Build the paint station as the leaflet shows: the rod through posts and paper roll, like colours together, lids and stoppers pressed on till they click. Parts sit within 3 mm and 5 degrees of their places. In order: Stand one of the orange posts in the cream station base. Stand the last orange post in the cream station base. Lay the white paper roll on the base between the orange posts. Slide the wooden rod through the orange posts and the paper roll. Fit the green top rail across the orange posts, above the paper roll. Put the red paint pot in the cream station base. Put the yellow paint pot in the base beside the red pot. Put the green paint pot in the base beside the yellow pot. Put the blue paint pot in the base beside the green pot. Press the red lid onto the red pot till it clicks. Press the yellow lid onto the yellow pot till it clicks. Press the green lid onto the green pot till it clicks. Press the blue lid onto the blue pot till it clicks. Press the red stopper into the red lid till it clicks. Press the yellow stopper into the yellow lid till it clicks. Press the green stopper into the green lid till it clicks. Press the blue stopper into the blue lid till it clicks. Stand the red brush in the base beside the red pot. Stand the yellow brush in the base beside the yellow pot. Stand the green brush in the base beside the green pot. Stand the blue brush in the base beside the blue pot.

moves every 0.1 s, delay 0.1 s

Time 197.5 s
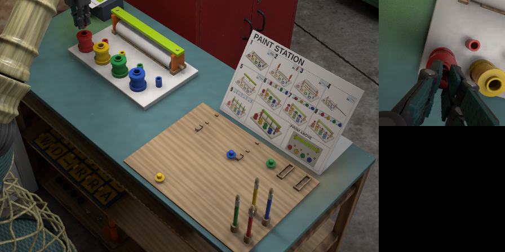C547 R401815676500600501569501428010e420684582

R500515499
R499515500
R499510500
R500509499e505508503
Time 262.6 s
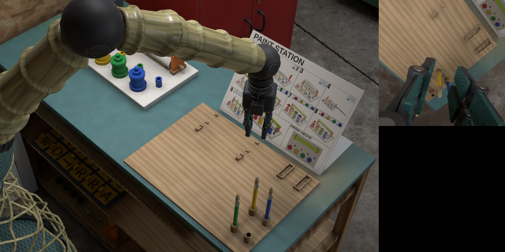C547 R545783506503600500598497479029e453660458

R501508470499494501500e500504486
R500507477499495501500e500504489
R500505483500496501500e500503492
R500503489500497501500
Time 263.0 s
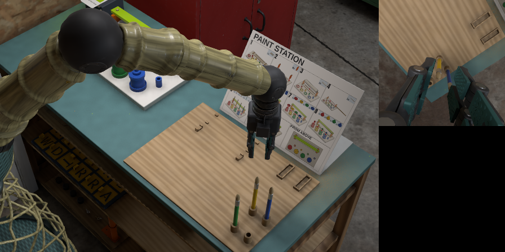C547 R545786495501600501599499487029e453662453

R500501494
hold
hold
hold
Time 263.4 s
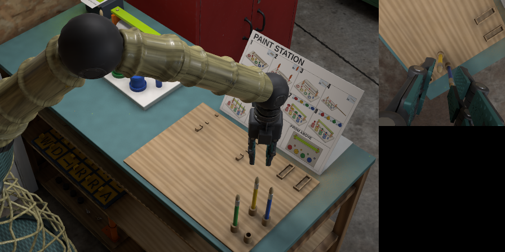C547 R545787492500600501599500489029e453663451

hold
R499511501
R499524501
R499532501
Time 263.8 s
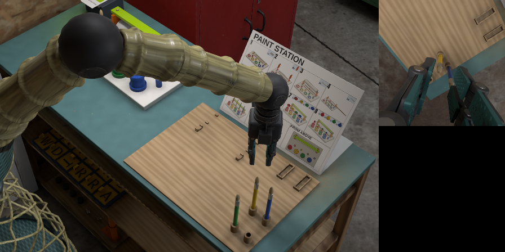C547 R545790492500600501599500489029e456665452

R499534500500500499500
R499533500
R499533500
R499533501
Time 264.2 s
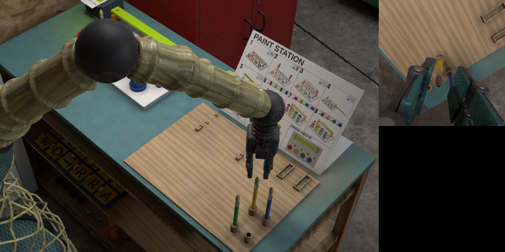C547 R545805492501600501599499489029e462670455

R499534500
R499532500
R499529499
R499521500
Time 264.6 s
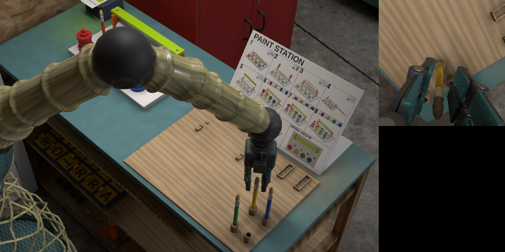C547 R545818492501600500599499489029e467675457

R499512501
R499505501
hold
hold
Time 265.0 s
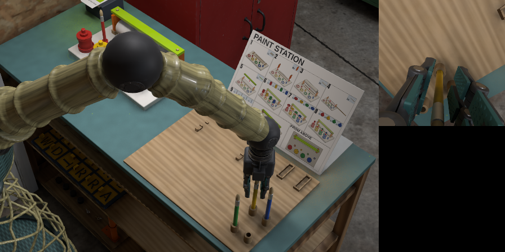C547 R545825492501600500599499489029e470678458

R500499501500500500470
hold
hold
R499499499
